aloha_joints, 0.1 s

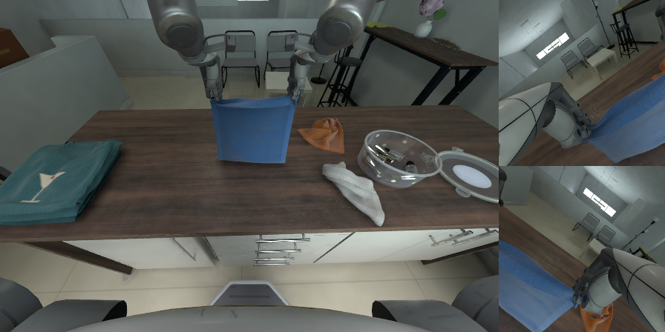R joints 125 63 -111 102 -92 52 -115, 637 -133 1141, 8 4 -100, 99 6 8, 0, tips 16 36 133, 24 50 134, 5 51 135, -11 51 132. L joints 134 55 -120 102 -90 48 -105, 629 98 1141, 9 -3 -100, -100 0 -9, 0, tips 16 -35 134, 24 -51 135, 8 -52 136, -11 -51 132. Torso joints 683. Base. Head 0 49. Camera 134 -1 1379, 66 0 -75, 0 -100 0
[2.335, 0.967, -2.093, 1.788, -1.563, 0.840, -1.839, 0.00, 0.016, -0.035, 0.134, 0.024, -0.051, 0.135, 0.008, -0.052, 0.136, -0.011, -0.051, 0.132, 2.188, 1.101, -1.929, 1.782, -1.606, 0.901, -2.012, 0.00, 0.016, 0.036, 0.133, 0.024, 0.050, 0.134, 0.005, 0.051, 0.135, -0.011, 0.051, 0.132, 0.683, 0.000, 0.000, 0.000, 0.001, 0.849]

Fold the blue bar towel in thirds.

[2.318, 0.963, -2.062, 1.678, -1.494, 0.863, -1.963, 0.00, 0.021, -0.076, 0.114, 0.018, -0.029, 0.122, 0.005, -0.039, 0.128, -0.011, -0.052, 0.132, 2.182, 1.080, -1.901, 1.674, -1.549, 0.916, -2.112, 0.00, 0.021, 0.076, 0.113, 0.018, 0.029, 0.122, 0.005, 0.039, 0.127, -0.011, 0.051, 0.132, 0.683, 0.000, 0.000, 0.000, 0.002, 0.849]
